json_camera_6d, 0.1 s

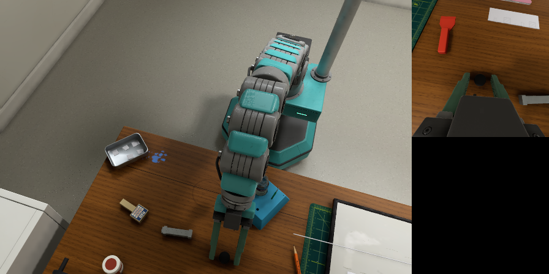R 42 262 732, -15 93 35, -97 -20 11, 43. Camera 774, 1 -54 -84
{"arm": {"position": [0.042, 0.262, 0.732], "rotation": [-0.173, 0.321, -0.931, -0.974, -0.196, 0.113], "gripper": 0.043}}

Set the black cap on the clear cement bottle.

{"arm": {"position": [0.042, 0.262, 0.732], "rotation": [-0.173, 0.321, -0.931, -0.974, -0.196, 0.113], "gripper": 0.003}}
